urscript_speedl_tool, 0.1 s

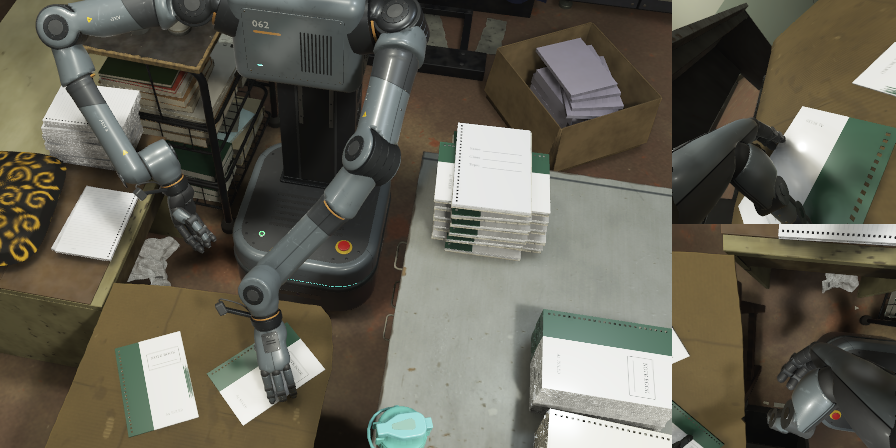R -309 1453 1023, 66 38 -65, -27 92 26, 38, tips 17 20 123, 26 74 125, 6 74 125, -15 74 121. L -134 1507 713, 5 100 6, -23 -5 97, 96, tips 17 12 122, 29 -106 123, 6 -107 125, -18 -107 121. Camera 1976, 0 80 59, 100 0 0

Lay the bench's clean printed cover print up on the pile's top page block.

speedl(in_tool([0.000, 0.000, 0.000, 0.00, 0.00, 0.00]), a=5) # right
rq_move(154) # right
set_thumb([0.000, 0.000, 0.000]) # right
set_index([0.000, 0.000, 0.000]) # right
set_middle([0.000, 0.000, 0.000]) # right
set_ring([0.000, 0.000, 0.000]) # right
speedl(in_tool([0.036, 0.042, 0.002, 0.00, 0.00, 0.00]), a=5) # left
rq_move(0) # left
set_thumb([0.000, 0.000, 0.000]) # left
set_index([0.000, 0.000, 0.000]) # left
set_middle([0.000, 0.000, 0.000]) # left
set_ring([0.000, 0.000, 0.000]) # left
